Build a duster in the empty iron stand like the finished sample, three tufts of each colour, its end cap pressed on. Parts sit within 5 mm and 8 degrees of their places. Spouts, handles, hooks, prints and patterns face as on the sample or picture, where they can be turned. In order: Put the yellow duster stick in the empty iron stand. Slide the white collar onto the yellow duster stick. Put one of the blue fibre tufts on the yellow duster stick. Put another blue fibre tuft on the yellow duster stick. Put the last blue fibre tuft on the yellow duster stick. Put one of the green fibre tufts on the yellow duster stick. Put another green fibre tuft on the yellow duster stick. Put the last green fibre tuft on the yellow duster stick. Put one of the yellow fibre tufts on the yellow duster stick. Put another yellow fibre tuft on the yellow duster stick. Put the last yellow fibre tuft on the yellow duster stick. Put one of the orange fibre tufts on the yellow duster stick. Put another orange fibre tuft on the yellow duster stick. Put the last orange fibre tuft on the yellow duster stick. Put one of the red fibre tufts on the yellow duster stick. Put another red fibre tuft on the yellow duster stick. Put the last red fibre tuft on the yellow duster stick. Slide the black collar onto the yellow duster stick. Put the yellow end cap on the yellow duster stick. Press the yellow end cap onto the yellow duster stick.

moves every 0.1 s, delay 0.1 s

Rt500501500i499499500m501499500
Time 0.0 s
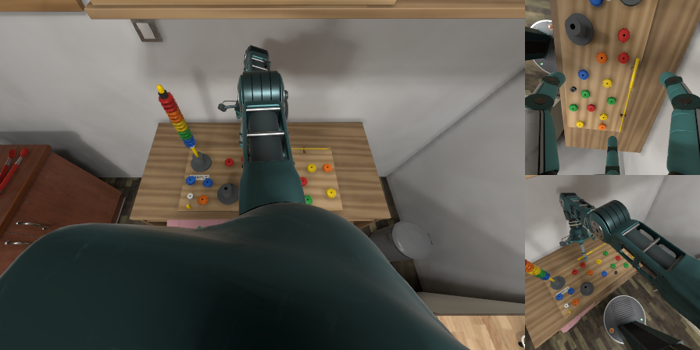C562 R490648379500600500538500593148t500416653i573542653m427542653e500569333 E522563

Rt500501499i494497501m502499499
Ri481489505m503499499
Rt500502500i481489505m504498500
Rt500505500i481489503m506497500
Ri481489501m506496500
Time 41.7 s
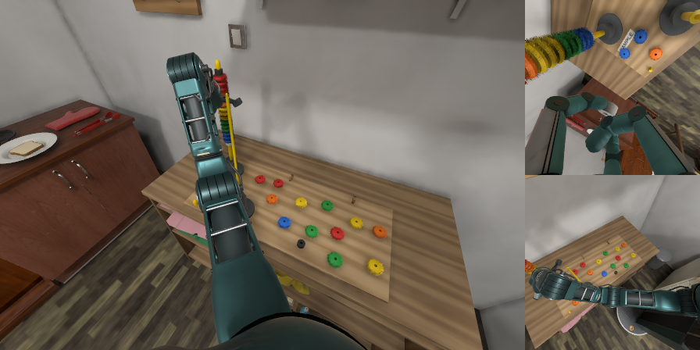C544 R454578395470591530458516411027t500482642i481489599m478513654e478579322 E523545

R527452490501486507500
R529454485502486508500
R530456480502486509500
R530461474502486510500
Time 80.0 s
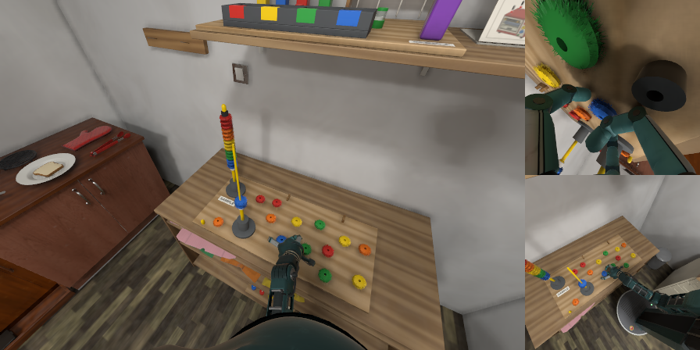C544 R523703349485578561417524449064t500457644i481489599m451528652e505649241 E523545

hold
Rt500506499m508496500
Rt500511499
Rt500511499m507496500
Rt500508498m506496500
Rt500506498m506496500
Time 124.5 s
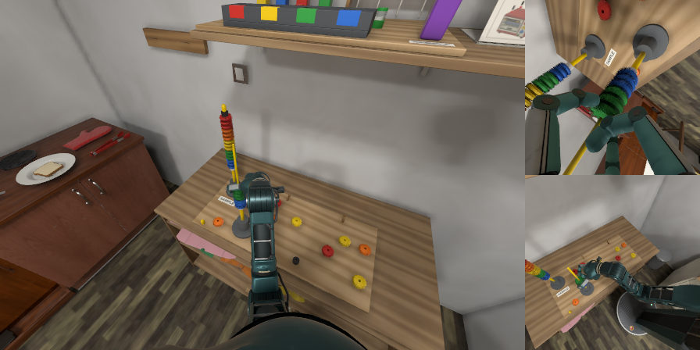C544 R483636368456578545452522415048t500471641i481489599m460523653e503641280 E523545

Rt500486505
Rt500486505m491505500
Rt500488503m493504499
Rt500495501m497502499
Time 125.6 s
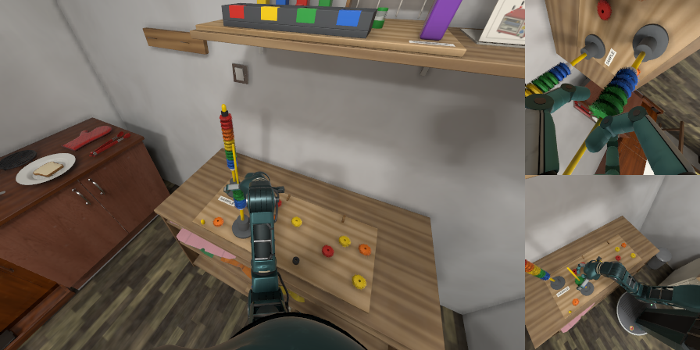C544 R483636368456578545452522415065t500455645i481489599m451528652e503641280 E523545

R519506477501502500500t500501499
R527512474501504500500
R536520482500506499500
R542526492500508499500
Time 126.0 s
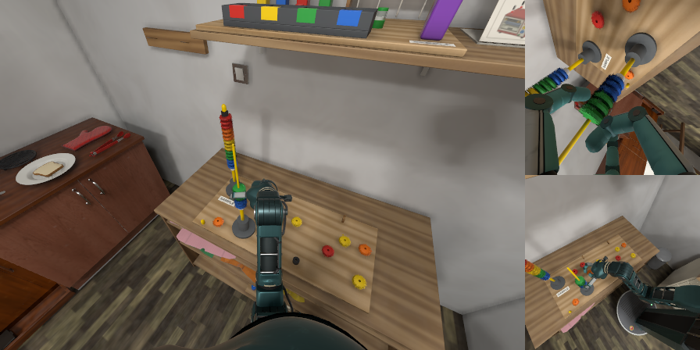C544 R490638360458577547449523417064t500456644i481489599m451528652e505645271 E523545

R545529498500509499500
R546529498500510499500
R547527496500510498500
R547525494500510498500
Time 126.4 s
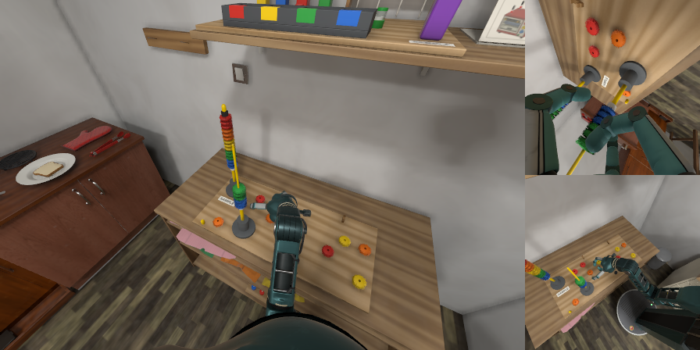C544 R509650357465578552440524424064t500457644i481489599m451528652e509647261 E523545

R547525493500510499500
R548525493499510499500
R548524493500510500500
R548524493500510500500
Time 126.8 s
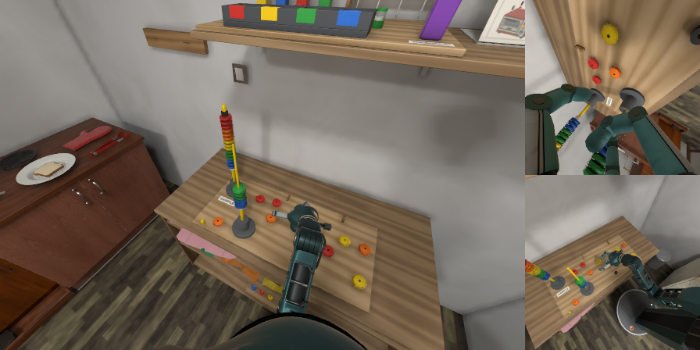C544 R529660355473578556430524433064t500457644i481489599m451528652e510648256 E523545

R547524492500510499500
R548523493500511499500
R548523494500511500500
R548523496500510500500
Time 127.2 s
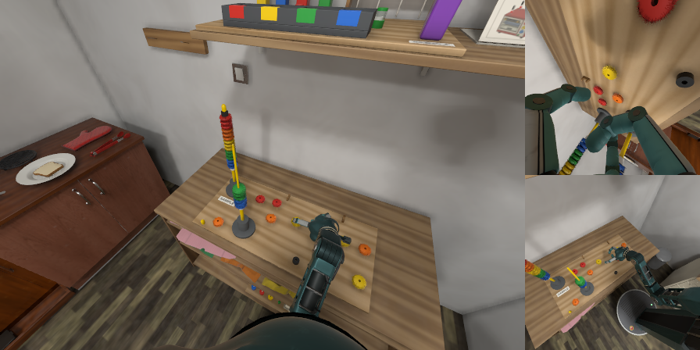C544 R549670352481578559421524444064t500457644i481489599m451528652e512648254 E523545

R549523497500510499500
R549522497500510499500
R549522497500510500500
R548523496500509500500
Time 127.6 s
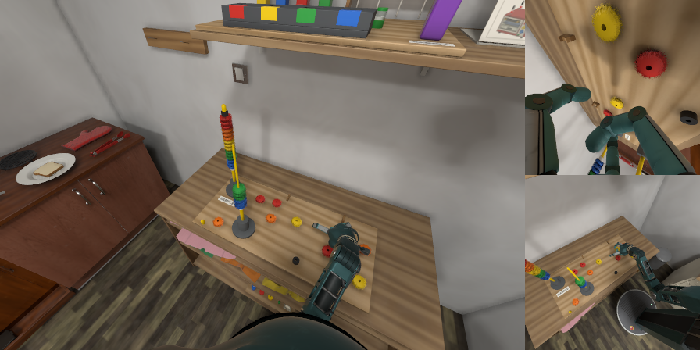C544 R570680350490578562414524455064t500457644i481489599m451528652e518647257 E523545

R544523496500508499500
R536523496500507499500
R524520497500505499500
R513516498500503499500
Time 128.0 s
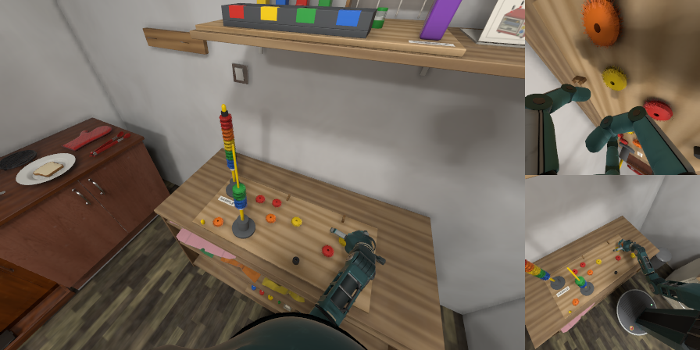C544 R588690349497578563409524466064t500457644i481489599m451528652e525645261 E523545

R505509499500502499500
hold
hold
hold
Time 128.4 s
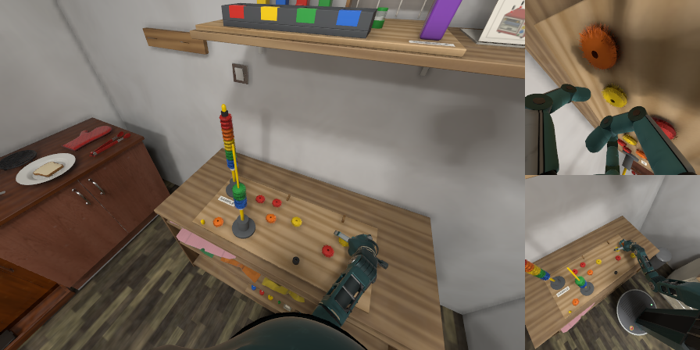C544 R592694348499578563408525469064t500457644i481489599m451528652e527644262 E523545

R500505500
R500511500
R500515500
R500516500
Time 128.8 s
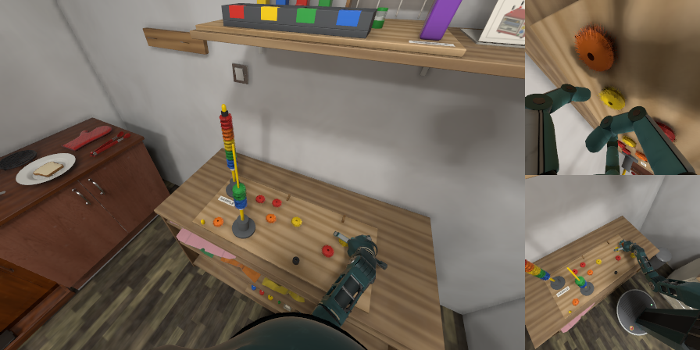C544 R592696348499578563408525469064t500457644i481489599m451528652e528644263 E523545

R500515500
R500511500
R500506500
hold
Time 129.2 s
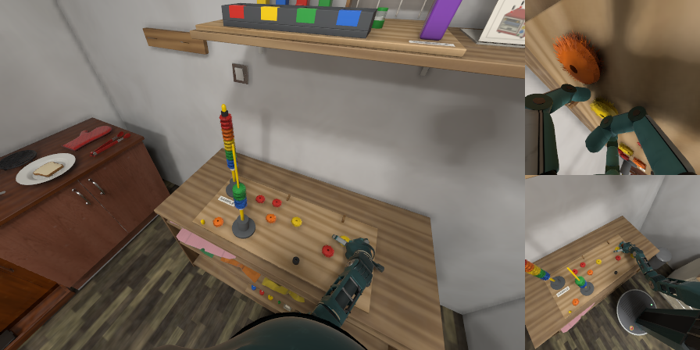C544 R592702348500578563408525469064t500457644i481489599m451528652e529643264 E523545

hold
R500500500
Rt500507499m508495500
Rt500511499
Rt500511499m508496500
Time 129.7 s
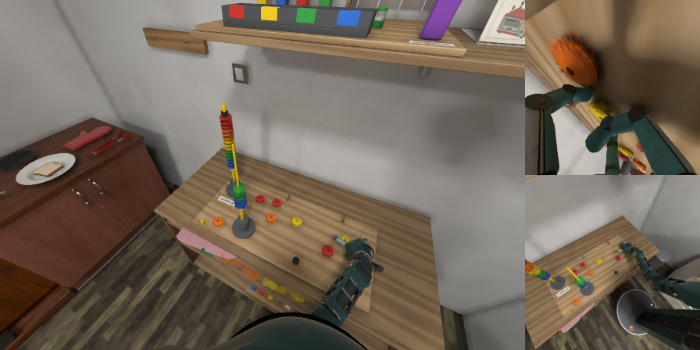C544 R592703348500578563408525469059t500460644i481489599m455526653e529643264 E523545

Rt500508498m507496500
Rt500507498m506496500
Rt500506498m506496500
Rt500506498m506496500
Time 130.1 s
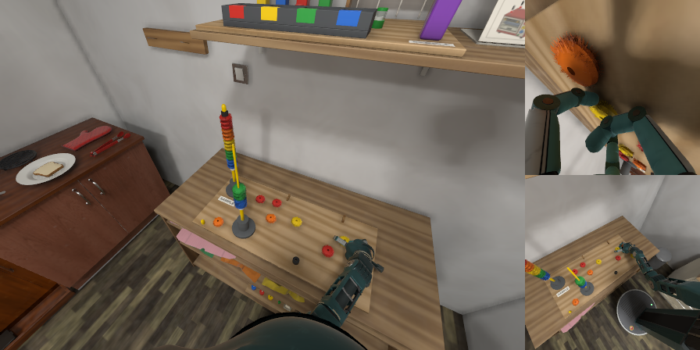C544 R592703348500578563408525469048t500469642i481489599m461523653e529643264 E523545

hold
Rt500504498
hold
Rt500502498
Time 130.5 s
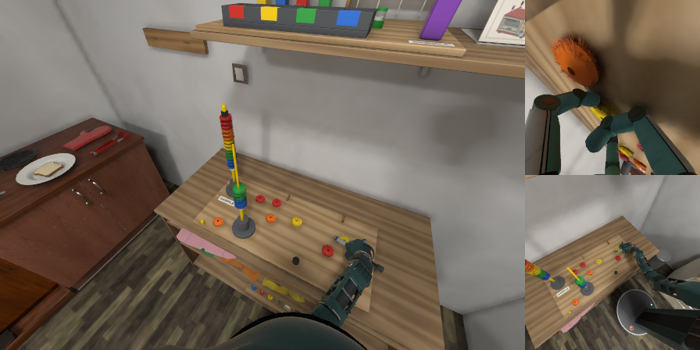C544 R592703348500578563408525469048t500471642i481489599m460523653e529643264 E523545

hold
hold
hold
R497492501500499500500
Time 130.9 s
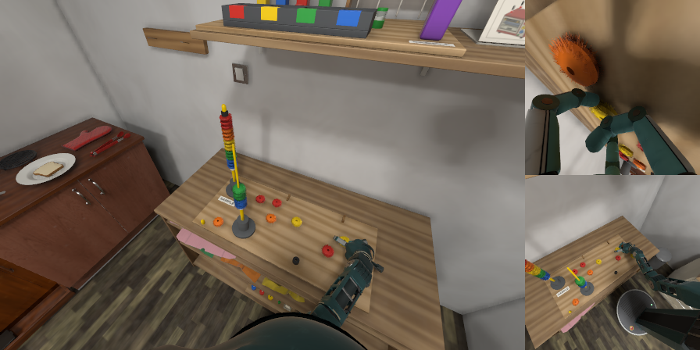C544 R592703348499578563408525469048t500470641i481489599m461523653e529643264 E523545

R494482503500497500500
R486470506500494501500
R479463508499492501500
R472459509499490501500
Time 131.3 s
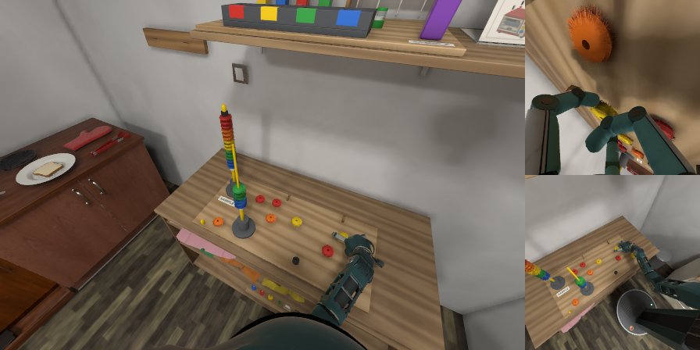C544 R587694350495578562410524463048t500470641i481489599m461523653e527644263 E523545

R468456509499489501500
R465456508499488501500
R464458506499487501500
R463458506500487501500
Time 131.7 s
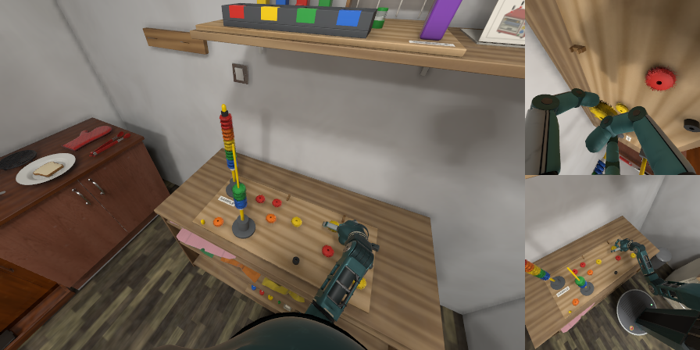C544 R574676353485579559417523449048t500470641i481489599m461523653e523645262 E523545

R464458506500487501500
R464457506500487501500
R464457506501487501500
R464457507501487501500
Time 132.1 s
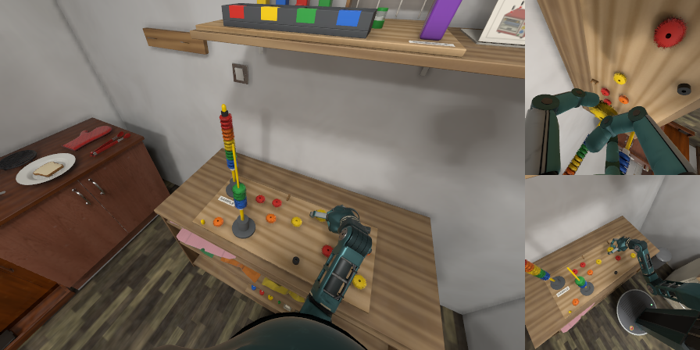C544 R558658355474579556427522435048t500470641i481489599m461523653e523645264 E523545

R465457507501487501500
R466457508501487502500
R467457509501487502500
R467456510502487501500
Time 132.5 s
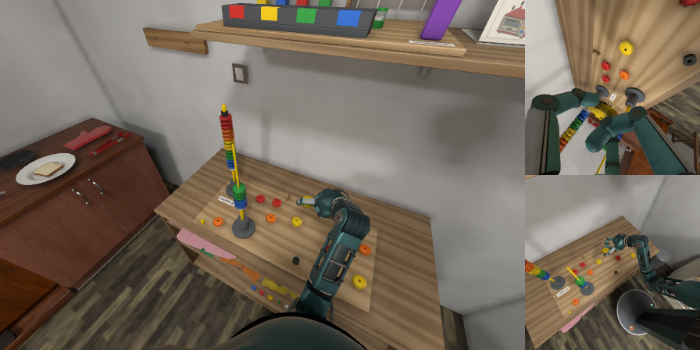C544 R543640358464578551440523423048t500470641i481489599m461523653e525642271 E523545

R467455509502487501500
R468455509501487501500
R467455509501488501500
R467455508501488501500
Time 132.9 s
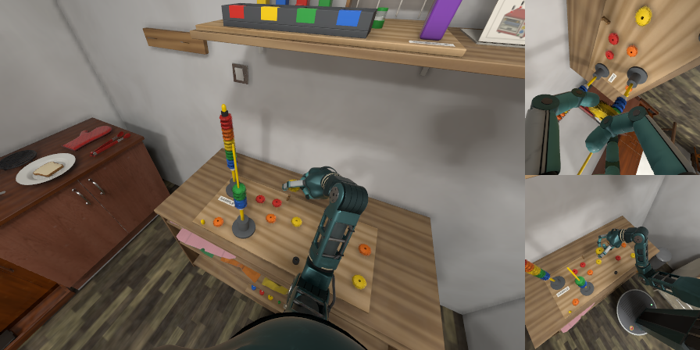C544 R529621362454577545455524414048t500470641i481489599m461523653e528635284 E523545

R468455507501488501500
R468455507501488501500
R467456506501489501500
R465456505501489500500
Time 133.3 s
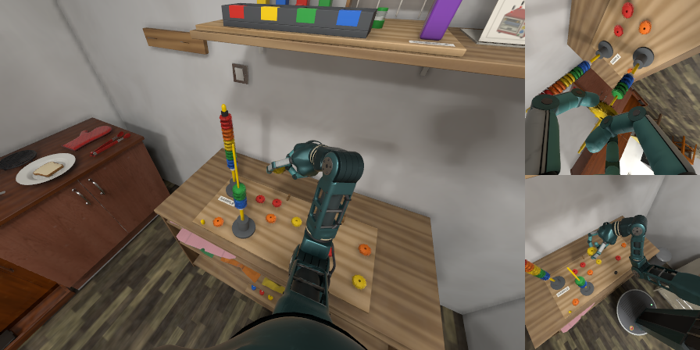C544 R515603365446575538470525408048t500470641i481489599m461523653e529624298 E523545

R464456505501488500500
R462459505500488499500
R460463505500488499500
R459471507500489499500
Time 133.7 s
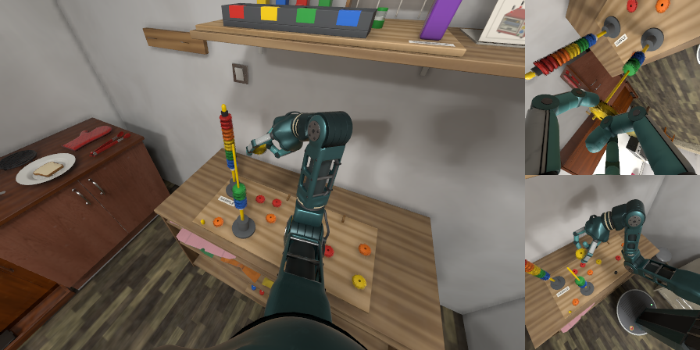C544 R499585366442576529486526404048t500470641i481489599m461523653e526610311 E523545

R460481508499490498500
R469494508499492498500
R481503506500495499500
R492505503
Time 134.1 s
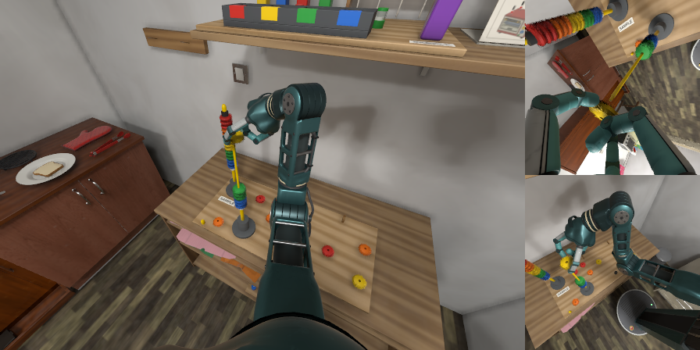C544 R485579369440578519500524403048t500470641i481489599m461523653e517600319 E523545

hold
R501500500
hold
R500501500
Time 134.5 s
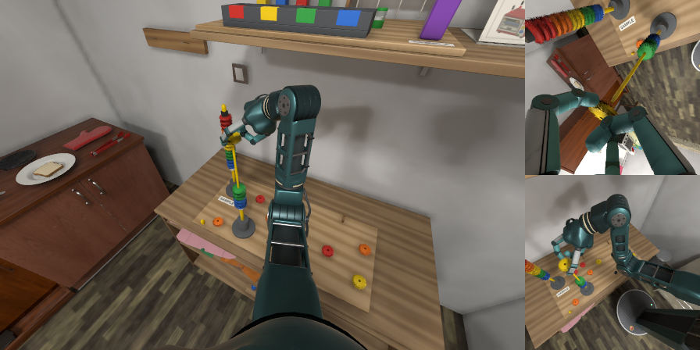C544 R483580370440578520501525403048t500470641i481489599m461523653e515601319 E523545

R499504500
R499508501
R499510500
R500509500
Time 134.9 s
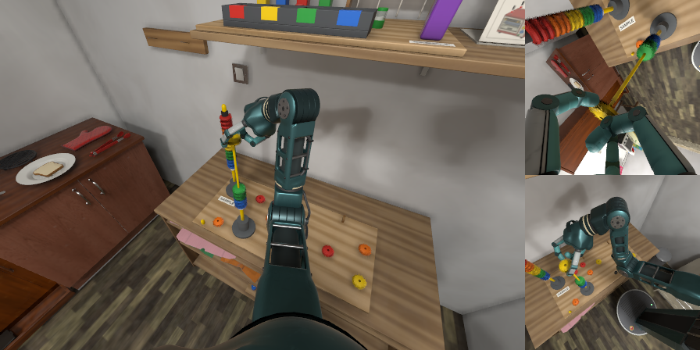C544 R483582370440578519501525403048t500470641i481489599m461523653e515603318 E523545

R500508500
R500508500
R500508500
R500507500
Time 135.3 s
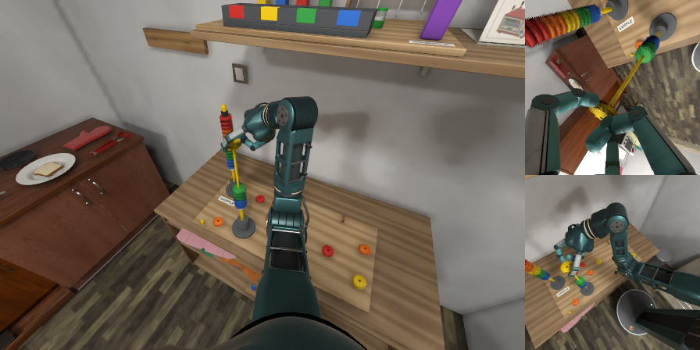C544 R483586370440578520501525403048t500470641i481489599m461523653e515606317 E523545

hold
hold
hold
R500508500499502500500
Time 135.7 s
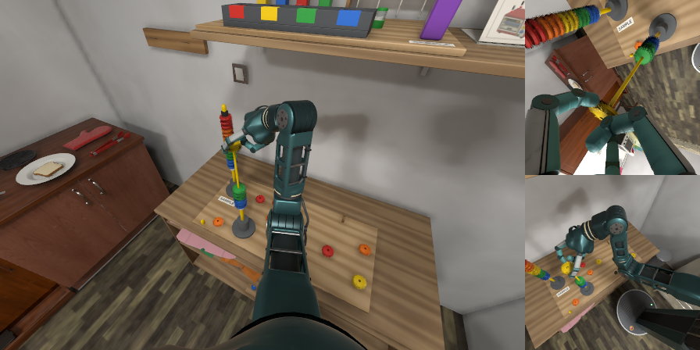C544 R483587370440578520501525403048t500470641i481489599m461523653e515607316 E523545

R500517499499505500500
R499528498499509500500
R499537497500512500500
R499545497499514500500
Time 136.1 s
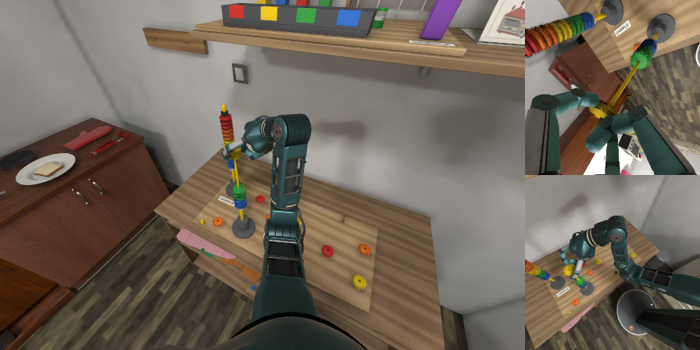C544 R483595370442578524492524403048t500470641i481489599m461523653e513613312 E523545

R499549497499515500500
R499551497499516500500
R499550497499516500500
R499544497499514500500
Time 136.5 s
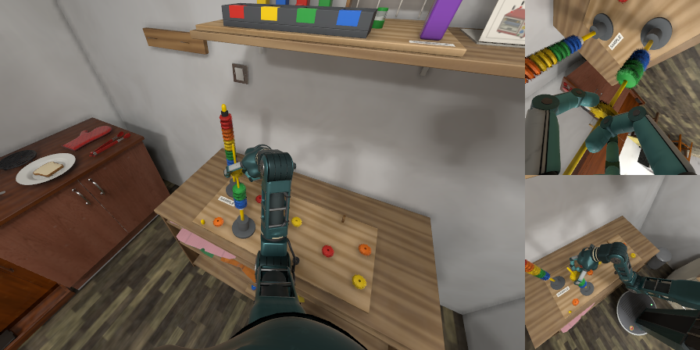C544 R483616369448578535471522407048t500470641i481489599m461523653e507629298 E523545

R499537497500511500500
R499526498500508500500
R499517499500505500500
R500507500500503500500
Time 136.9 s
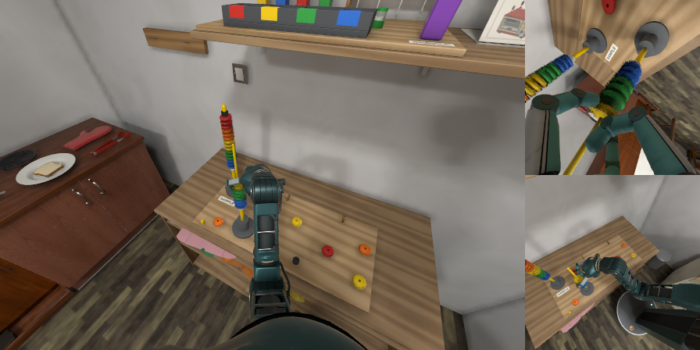C544 R483630368454578542457522412048t500470641i481489599m461523653e504638286 E523545

hold
R500500500
hold
Rt500490502m492505500
Rt500486505
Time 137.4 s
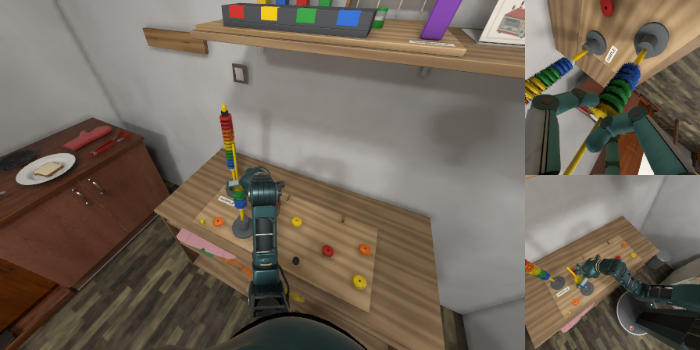C544 R483631368455578543456522413048t500470641i481489599m461523653e503639284 E523545

Rt500486505
Rt500489503m494504499
Rt500496501m497502499
Rt500499500
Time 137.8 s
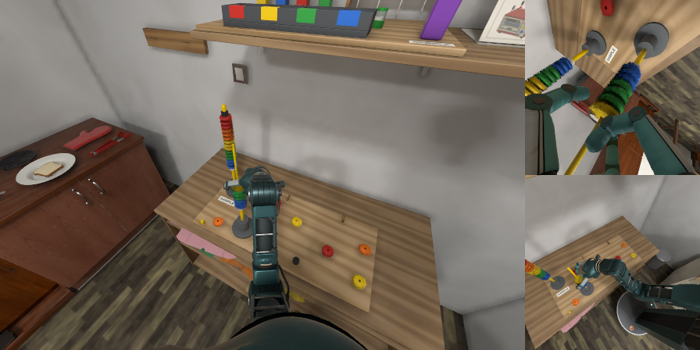C544 R483631368455578543456522413066t500453646i481489599m452528653e503639284 E523545

Rt500502500
Rt500502499
hold
hold
R505501493t500501499
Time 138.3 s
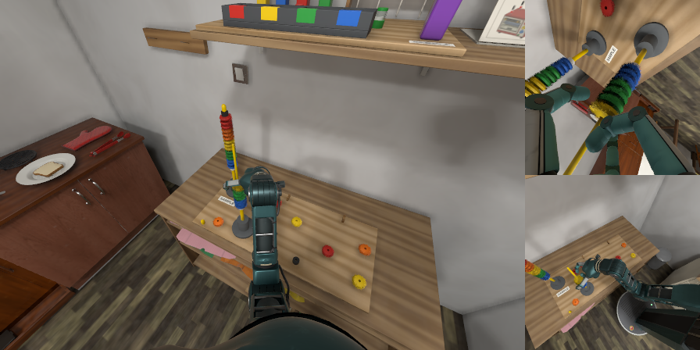C544 R483631368455578543456522413065t500455645i481489599m451528653e503639284 E523545

R510502485500501500500
R518506474500503500500t500501499
R523512467500506500500
R530520467501509500500
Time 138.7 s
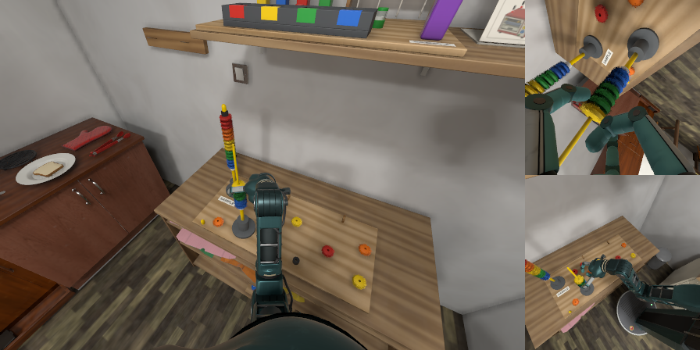C544 R488633360456578544453522415064t500456644i481489599m451528653e505641279 E523545

R535526471501512500500
R539529476500514499500
R542529480500514498500
R544527482500513498500
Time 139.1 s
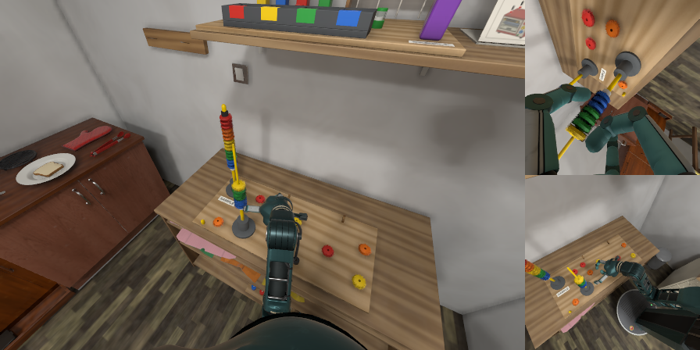C544 R503643349465578552439523424064t500456644i481489599m451528653e507648260 E523545

R544526481499512498500
R544525480499512499500
R544525480499512499500
R544524479499512499500
